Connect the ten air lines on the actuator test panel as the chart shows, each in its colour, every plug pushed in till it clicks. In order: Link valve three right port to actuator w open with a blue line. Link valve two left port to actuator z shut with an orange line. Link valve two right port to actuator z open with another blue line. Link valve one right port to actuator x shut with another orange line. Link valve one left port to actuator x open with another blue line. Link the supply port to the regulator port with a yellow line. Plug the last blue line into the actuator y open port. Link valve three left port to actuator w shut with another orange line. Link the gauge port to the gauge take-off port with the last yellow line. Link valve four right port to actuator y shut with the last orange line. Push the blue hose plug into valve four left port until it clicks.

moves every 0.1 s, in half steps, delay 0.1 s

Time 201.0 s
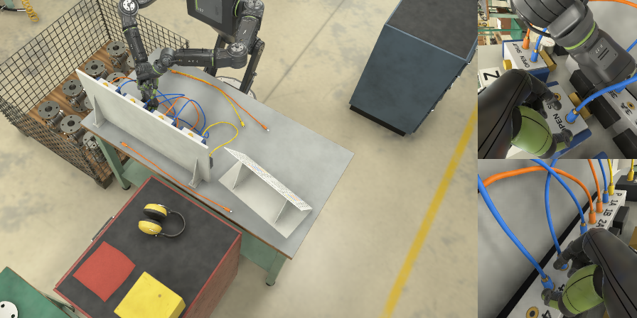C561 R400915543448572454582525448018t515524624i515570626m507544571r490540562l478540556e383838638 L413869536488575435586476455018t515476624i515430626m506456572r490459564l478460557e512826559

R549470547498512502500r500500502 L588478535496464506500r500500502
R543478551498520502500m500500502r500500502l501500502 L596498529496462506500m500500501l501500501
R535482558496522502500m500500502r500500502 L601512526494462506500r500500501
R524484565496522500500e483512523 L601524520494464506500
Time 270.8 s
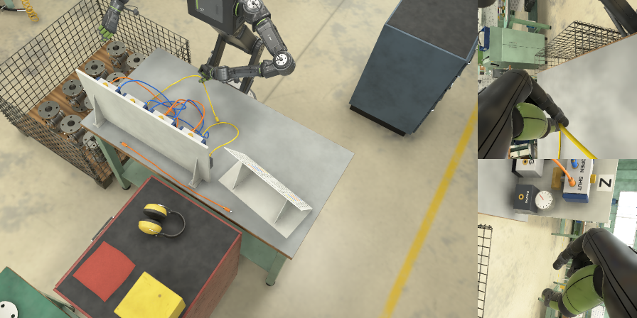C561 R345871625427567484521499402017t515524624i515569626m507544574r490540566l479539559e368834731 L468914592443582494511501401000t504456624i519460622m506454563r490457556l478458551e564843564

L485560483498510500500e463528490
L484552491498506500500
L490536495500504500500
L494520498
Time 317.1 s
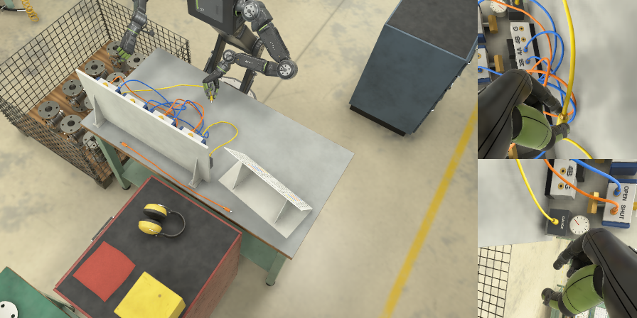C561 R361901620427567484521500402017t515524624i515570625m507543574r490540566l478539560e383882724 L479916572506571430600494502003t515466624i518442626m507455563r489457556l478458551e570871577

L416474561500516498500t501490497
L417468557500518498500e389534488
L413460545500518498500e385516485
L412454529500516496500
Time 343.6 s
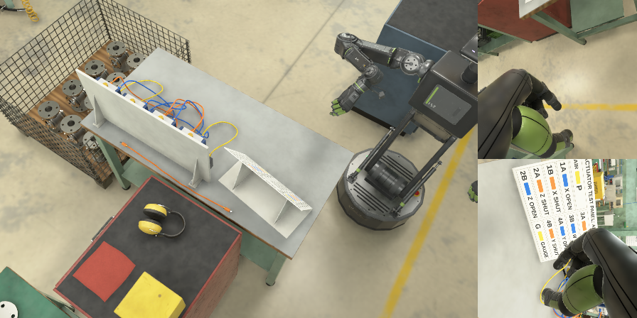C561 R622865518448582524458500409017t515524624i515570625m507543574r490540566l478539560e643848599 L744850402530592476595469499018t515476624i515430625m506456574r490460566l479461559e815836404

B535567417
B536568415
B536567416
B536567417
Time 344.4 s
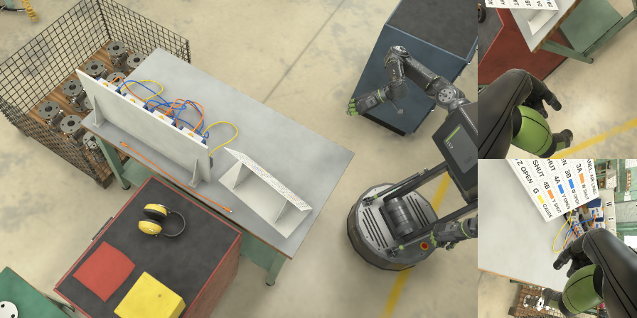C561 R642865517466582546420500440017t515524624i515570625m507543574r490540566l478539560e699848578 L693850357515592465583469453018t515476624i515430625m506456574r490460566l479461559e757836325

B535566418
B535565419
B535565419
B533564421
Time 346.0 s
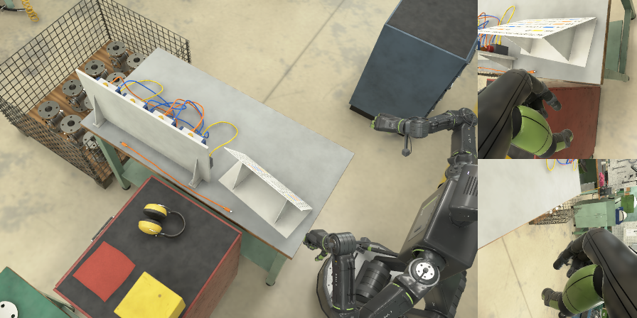C561 R668865495513582556402500522017t515524624i515570625m507543574r490540566l478539560e752848491 L579850352483592466519469407018t515476624i515430625m506456574r490460566l479461559e597836283

B517535458
B516532461
B514529465
B512526468
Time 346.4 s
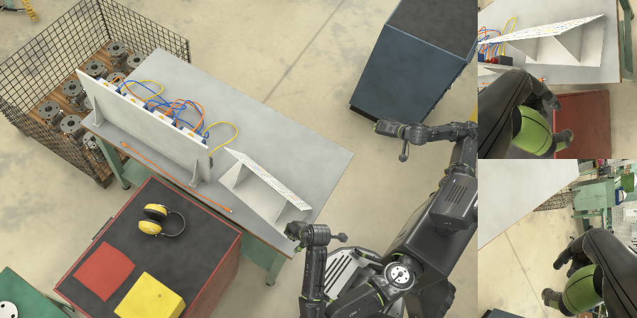C561 R669865490520582554406500535017t515524624i515570625m507543574r490540566l478539560e752848476 L563850359479592468506469405018t515476624i515430625m506456574r490460566l479461559e572836289

B510522472
B509519477
B507516482
B505512485
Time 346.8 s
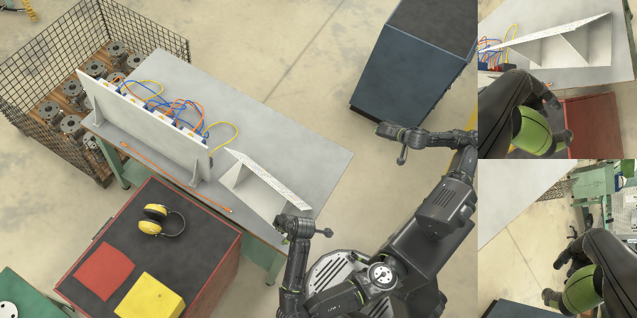C561 R670865487524582552409500542017t515524624i515570625m507543574r490540566l478539560e752848465 L554850366476592470498469405018t515476624i515430625m506456574r490460566l479461559e556836295

B504508490
B503505494
hold
hold
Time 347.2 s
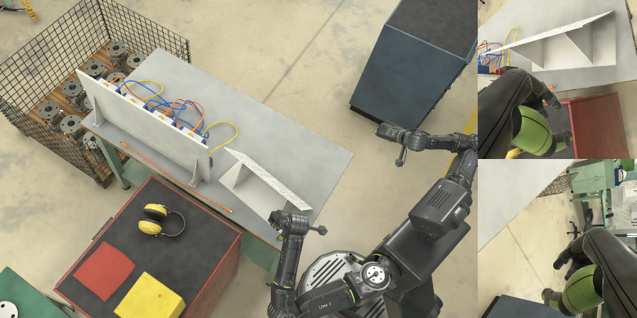C561 R671865485526582551411500545017t515524624i515570625m507543574r490540566l478539560e751848461 L550850368475592471495469405018t515476624i515430625m506456574r490460566l479461559e550836297

hold
L498506504502502502500
L491516514504506502500
L482534527508512504500
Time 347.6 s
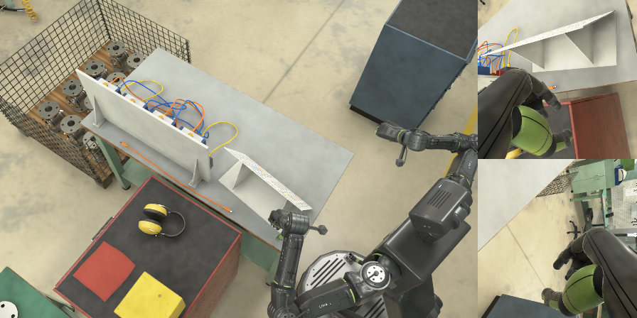C561 R671865486526582551411500545017t515524624i515570625m507543574r490540566l478539560e751848461 L550851369474592471495469405018t515476624i515430625m506456574r490460566l479461559e550836297

L476550539514516507500
L467564548517520511500
L465570554519524513500
L463574558519526513500
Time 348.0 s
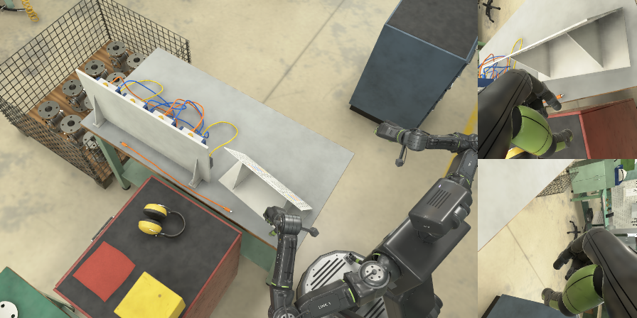C561 R671865486526582551411500545017t515524624i515570625m507543574r490540566l478539560e751848461 L544861378467593482486476404018t515476624i515430625m506456574r490460566l479461559e550840296

L461576560519524511500
L461578560521524511500
L461576558521524513500
L459574556517522511500
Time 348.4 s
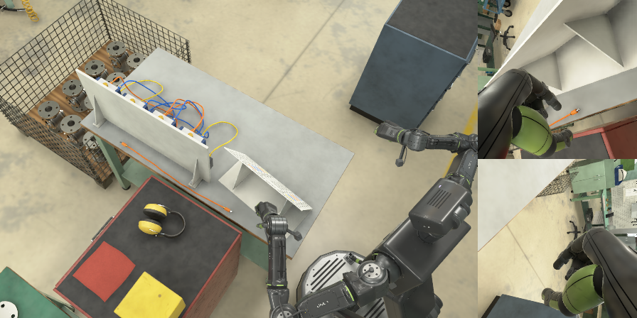C561 R671865486526582551411500545017t515524624i515570625m507543574r490540566l478539560e751848461 L535877391458591501470487406018t515476624i515430625m506456574r490460566l479461559e551846296

L457572556516518509500
L453568555512512507500
L451566553
L449562551e495528558
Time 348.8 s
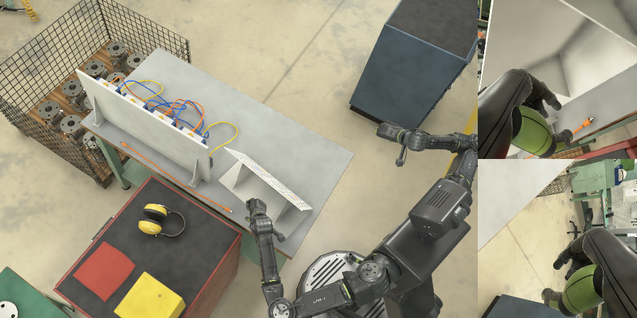C561 R671865486526582551411500545017t515524624i515570625m507543574r490540566l478539560e751848461 L525893404454587516458494409018t515476624i515430625m506456574r490460566l479461559e551854303

L449560549502500502500e497528562
L449558549
L451560547
L456556542502498502500
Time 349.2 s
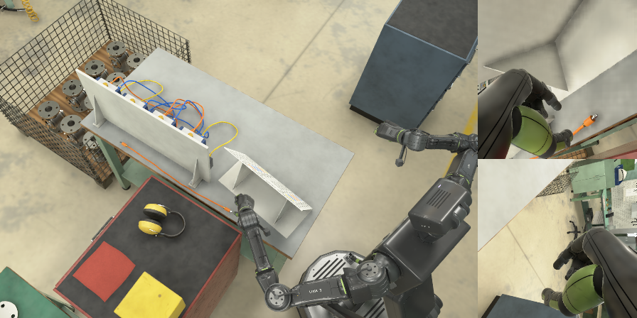C561 R671865486526582551411500545017t515524624i515570625m507543574r490540566l478539560e751848461 L514907414453587517458495410018t515476624i515430625m506456574r490460566l479461559e550861316

L464554534
L475546523
L483534515
L490522507
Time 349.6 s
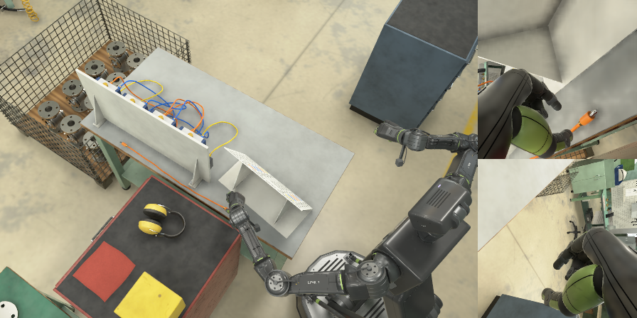C561 R671865486526582551411500545017t515524624i515570625m507543574r490540566l478539560e751848461 L505919422453586517458495409018t515476624i515430625m506456574r490460566l479461559e552867328

L496514504
hold
hold
L500498498
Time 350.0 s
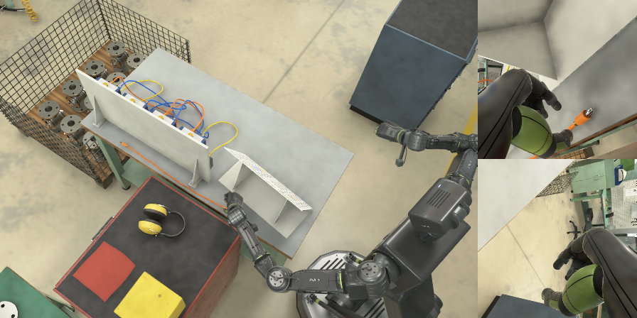C561 R671865486526582551411500545017t515524624i515570625m507543574r490540566l478539560e751848461 L504923423452586517458495409018t515476624i515430625m506456574r490460566l479461559e553868331

hold
hold
L502504496500502498500t500496499i500505499m500500499
L502512492502504498500t500498500i500502500m500500501
L503520490t500497500i500504500m499500500
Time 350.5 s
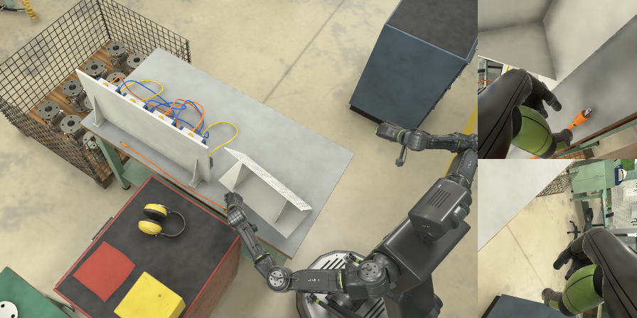C561 R671865486526582551411500545017t515524624i515570625m507543574r490540566l478539560e751848461 L504923423453587518458496410015t515474624i515433625m506456574r490460566l479461559e553869331

L502524492502504500500t500500501i500500501m500500501
L500522496t500497500i500504499m500500499
L500522496t500501500i500499500m500500501
L502518498t500501500
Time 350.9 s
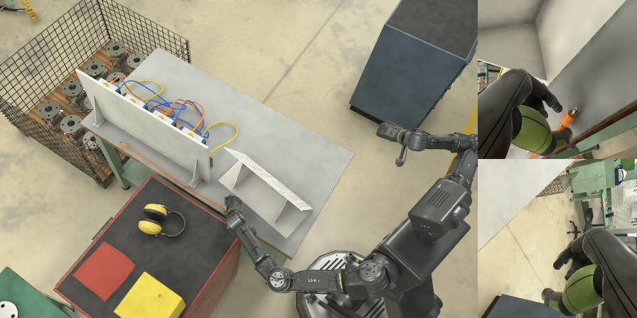C561 R671865486526582551411500545017t515524624i515570625m507543574r490540566l478539560e751848461 L504929422454586520455497411012t515472624i515435625m506457574r490460566l479461559e554871331

L502512498m500500501
L502504500
hold
hold
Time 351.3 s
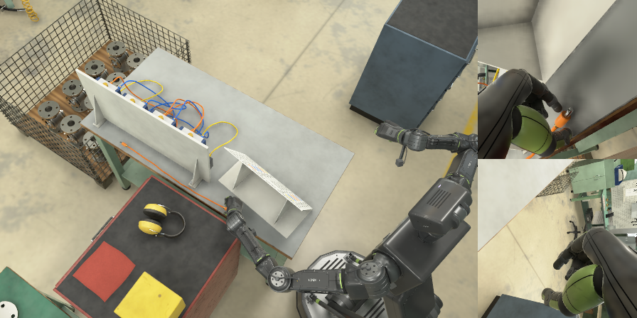C561 R671865486526582551411500545017t515524624i515570625m507543574r490540566l478539560e751848461 L504931422454586520455497411014t515474624i515434625m506457575r490460566l479461559e555872332

Lt500495500i500504500
hold
Lt500495500i500505500
Lt500496500i501505500
Lt500496500i501506500
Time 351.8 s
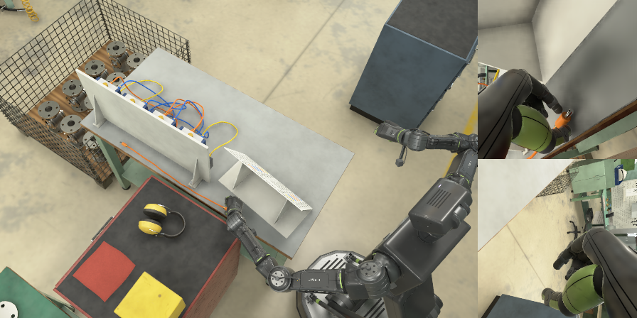C561 R671865486526582551411500545017t515524624i515570625m507543574r490540566l478539560e751848461 L504931422454586520455497411008t515469624i515436626m506457575r490460566l479461559e555872332

Lt500496500i501506500
Lt500496500i501507500
Lt500498499i501505498m500500499
Lt501493498i502509497m500500498r500500498l500500499
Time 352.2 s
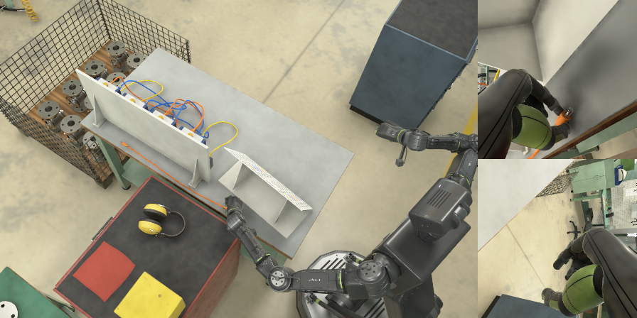C561 R671865486526582551411500545017t515524624i515570625m507543574r490540566l478539560e751848461 L504931422454586520455497411003t515466625i515439627m506457575r490460566l479461559e555872332

Lt501489496i502512495m500500497r500500497l500500497
Lt501488496m500500497l501500497
Lt501488496i502512496m500500497r500500497
Lm500500497r500500497l501499498
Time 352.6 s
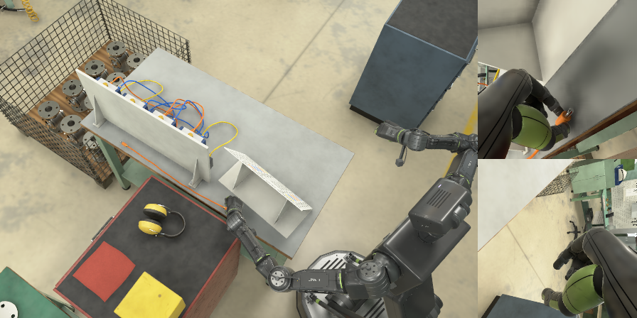C561 R671865486526582551411500545017t515524624i515570625m507543574r490540566l478539560e751848461 L504931422454586520455497411002t515466624i516441625m506456572r490460563l479461557e555872332

Lm500500497l500500498
Lm500500497r500500497l500500498
Lt501486496i502514495m500500497l500500498
L502498494t502481493i503519492m500500497r500499497l500499498
L504492492t502480493i503520492m500500497l500499498
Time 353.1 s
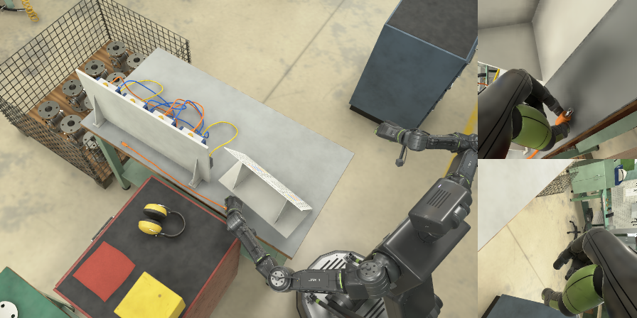C561 R671865486526582551411500545017t515524624i515570625m507543574r490540566l478539560e751848461 L504931422454586520455497411002t515465624i516441626m507456567r490460559l479460554e555872332

L509480490500500498500t502483494i503517494m500500497r500499498
L515466489t501489497i502511497r500499498l500499498
L521454487498502496500t501491497i501509497m500499498
L529446484496502492500r500499499e486470471
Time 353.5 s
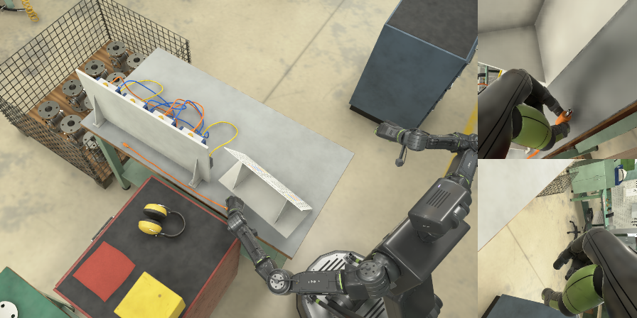C561 R671865486526582551411500545017t515524624i515570625m507543574r490540566l478539560e751848461 L506927421454587520456497410002t515465624i516441626m507456564r490459557l478459552e554871328

L535440482497502490500t502490497i502511497r500498500
L539436478495504488500t501490497i501509497
L541434478493504486500t501488496i502511496
L541430478495504484500t501486496i502513495
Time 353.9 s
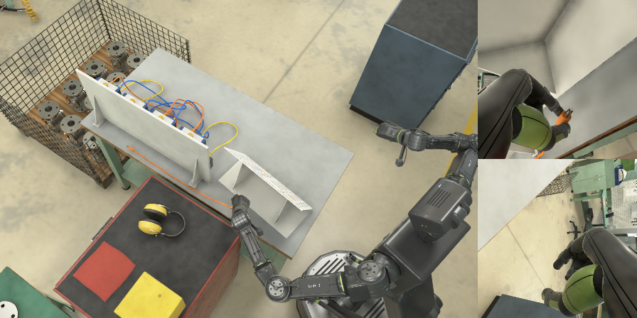C561 R671865486526582551411500545017t515524624i515570625m507543574r490540566l478539560e752848461 L513916417461590518453498412003t515466624i516441626m507455563r490457556l478458551e551865321

L543432478495504484500t502484495i503515495
L543432478493504484500t502482494i503517494
L541430478495504484500t502481493i503519493
L541428478497502484500t502480493i503520492
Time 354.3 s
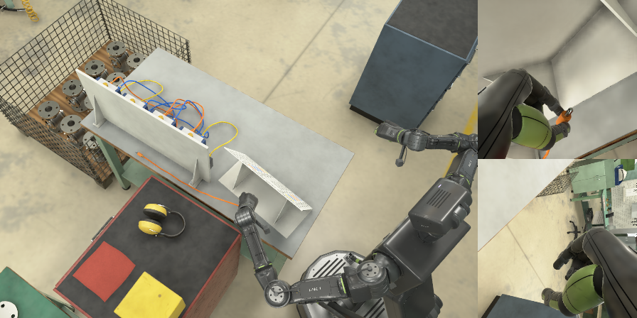C561 R671865486526582551411500545017t515524624i515570625m507543574r490540566l478539560e751848461 L523901413472595515451499413002t516465624i516441626m507455563r490457556l478458551e549859317

L539426476497500484500
L537422476499500484500
L537420476501498484500t502483494i503518493
L535418476501498482500t502481493i502520492e495468484
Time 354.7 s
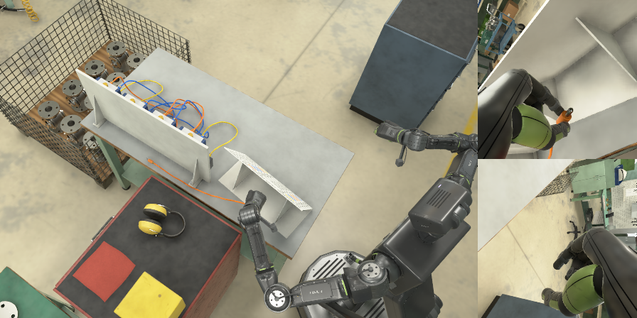C561 R671865486526582551411500545017t515524624i515570625m507543574r490540566l478539560e751848461 L532886408483598514450504413002t516465624i517441626m507455563r490457556l478458551e548854313

L535420476501498482500t502484494i501517493
L535420476501498482500t502482493i502519492
L538420474503498484500t501487496i502513496r499500499
L538418474503498484500t501491497i501509497
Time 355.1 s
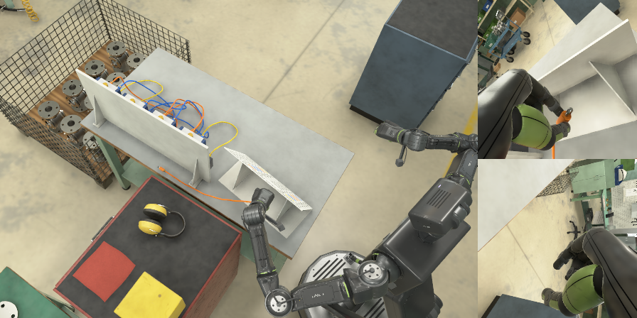C561 R671865486526582551411500545017t515524624i515570625m507543574r490540566l478539560e751848461 L540869403495599515453511413002t516465624i516442626m507455563r490457556l478458551e548848309

L537420476501498484500
L535422478501498484500
L533428478501498484500
L529438480501498486500
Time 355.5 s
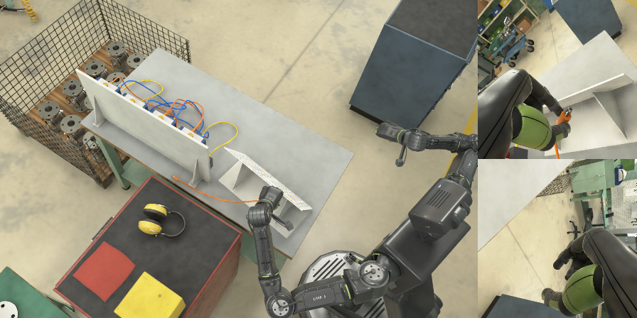C561 R671865486526582551411500545017t515524624i515570625m507543574r490540566l478539560e751848461 L548852399506598517456518412003t515466624i516441626m507455563r489457556l478458550e547844307

L521456485501500490500
L513472491500500494500
L506486496
hold
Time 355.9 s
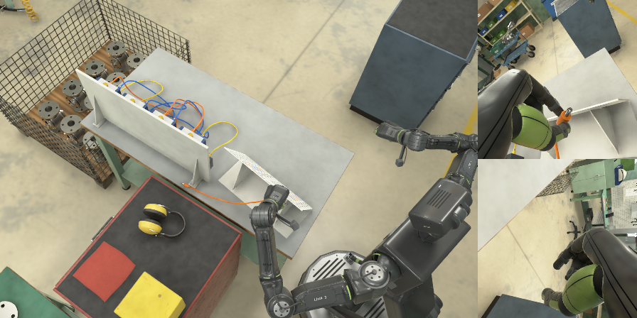C561 R671865486526582551411500545017t515524624i515570625m507543574r490540566l478539560e751848461 L553842396513598517458521412003t516466624i516441626m507455563r489457556l478458550e547841307

hold
L502498498
hold
hold
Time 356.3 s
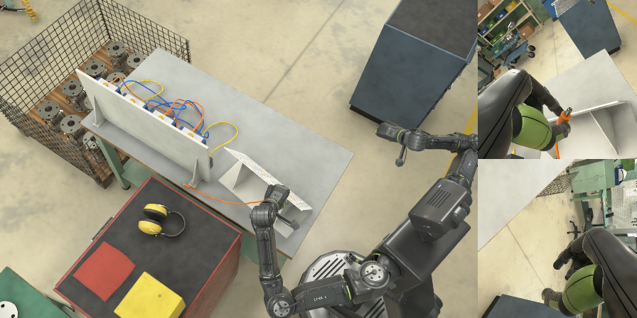C561 R671865486526582551411500545017t515524624i515570625m507543574r490540566l478539560e751848461 L553842396514598517458521412003t516466624i516441626m507455563r489457556l478458550e547841307

hold
hold
L504494496
L506490494500500498500
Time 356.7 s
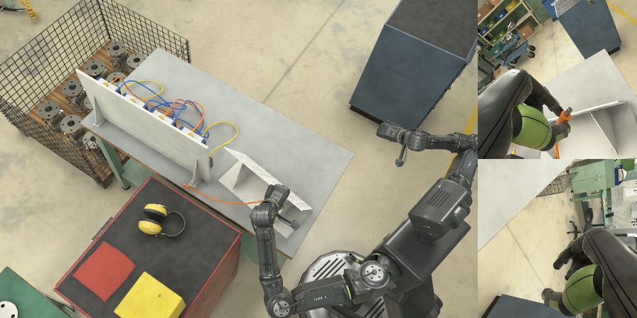C561 R671865486526582551411500545017t515524624i515570625m507543574r490540566l478539560e751848461 L553842396514598517458522412003t516466624i516441626m507455563r489457556l478458550e547841307

L512482493502500496500
L517474489502498496500
L523464483500498494500
L527456480500498492500
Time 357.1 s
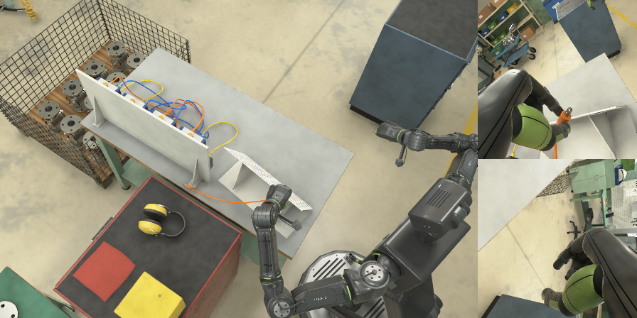C561 R671865486526582551411500545017t515524624i515570625m507543574r490540566l478539560e751848461 L555839394516597518459523412003t516466624i516441626m507455563r489457556l478458550e547841306

L533446476501498490500e500480492
L540438472499498488500e500476494
L546430471499498486500
L550424469501498484500
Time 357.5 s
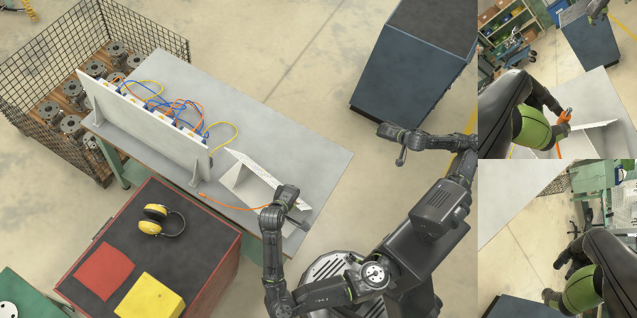C561 R671865486526582551411500545017t515524624i515570625m507543574r490540566l478539560e751848461 L562828390522596518462526411003t516466624i516441626m507455563r489457556l478458550e547837305

L552422465501498484500
L552422463501498484500
L554422463501498484500
L556422463501500484500
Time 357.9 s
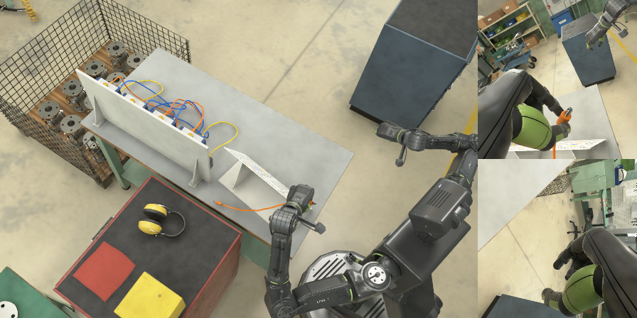C561 R671865486526582551411500545017t515524624i515570625m507543574r490540566l478539560e751848461 L573811383533592520467531411003t516466624i516441626m507455563r489457556l478458550e547832305

L556422465501500486500
L554422469499500486500e501460514
L552422475499500486500t501489497i502510497
L549422483501500488500t500490497
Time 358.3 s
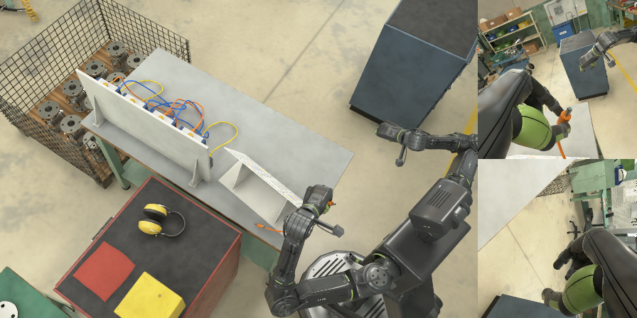C561 R671865486526582551411500545017t515524624i515570625m507543574r490540566l478539560e751848461 L585795376543588520471534410003t516466624i516441626m507455563r489457556l478458550e547825308

L548422493503502490500
L548426503502502492500t500491497
L545434517502502492500
L544442531502504494500
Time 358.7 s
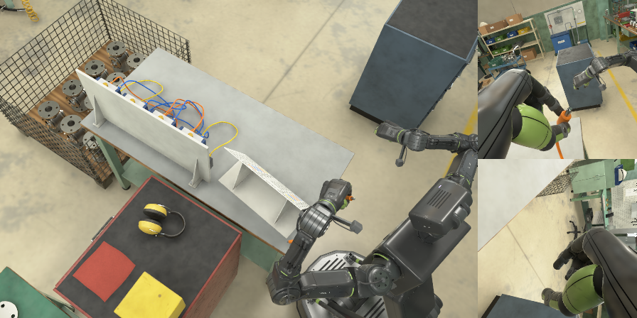C561 R671865486526582551411500545017t515524624i515570625m507543574r490540566l478539560e751848461 L596778374549585520473537411002t515465624i516441626m507455563r489457556l478458550e548815316

L546448545502504496500
L545456555502504496500
L547466563502504496500t501489497e519462555
L548476569t501491497e519468553
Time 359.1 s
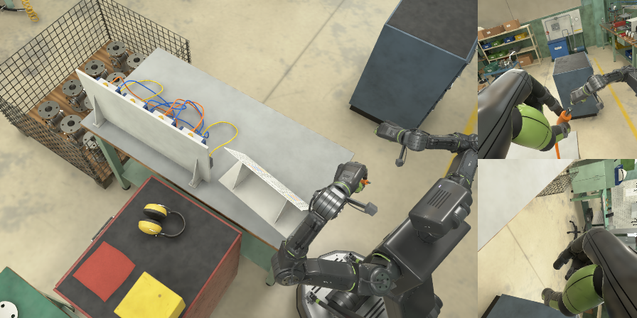C561 R671865486526582551411500545017t515524624i515570625m507543574r490540566l478539560e751848461 L605767384553583520472539412003t515466624i516441626m507455563r489457556l478458550e551805328

L550486575502504498500t501490497e521474557
L550492581t501488496i502513495
L545496585504504498500t501486496i502515495
L541496586504504498500t501484495i502516494
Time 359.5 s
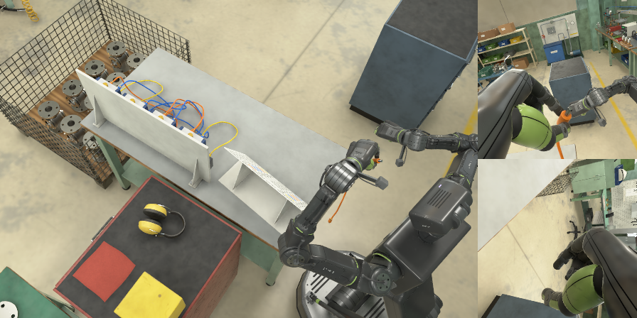C561 R671865486526582551411500545017t515524624i515570625m507543574r490540566l478539560e751848461 L615764401554582518470539413002t516465624i516441626m507455563r489457556l478458550e555799341

L531498588502504498500t502482493i503518493
L523498587502504498500t502480493i504520492
L515500587502504498500
L507500587502506500500e541488556
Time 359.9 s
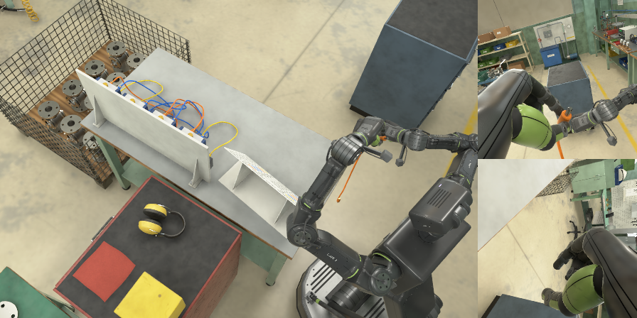C561 R671865486526582551411500545017t515524624i515570625m507543574r490540566l478539560e751848461 L622764421556581517467541415001t516464624i518441626m507455563r489457556l478458550e562796356

L499502580502506500500i499521491
L496500572
L493500562500502498500
L491500552500504500500t503489496i496511495
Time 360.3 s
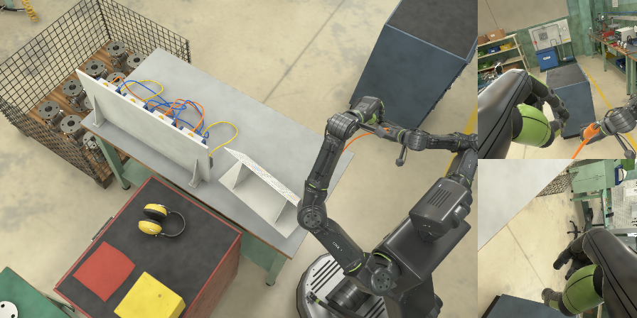C561 R671865486526582551411500545017t515524624i515570625m507543574r490540566l478539560e751848461 L623764439557581515464541416000t514456622i523451623m507455563r489457556l478458550e571794367

L492502542t501504503i493496503m500501512r501503510l501502509
L494500532502502500500t502503503
L495500520t503500502i499500501r500502509
L498498506t503495499i501506498m499500502r500500503
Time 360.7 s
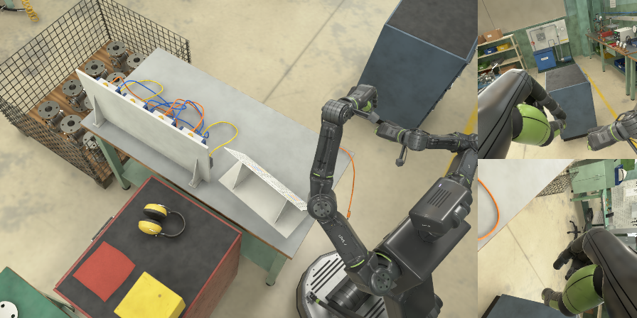C561 R671865486526582551411500545017t515524624i515570625m507543574r490540566l478539560e751848461 L621765450557581513461541417000t513459624i517447626m507457572r490460563l479461557e579793374

Lt503487495i503515494m500500497r500499498l500500498
Lt503486494i503515494r500500497l501500497
Lt501495499i500505499m500500497r500500497
Lt501496499m500500497r500500497l501500498
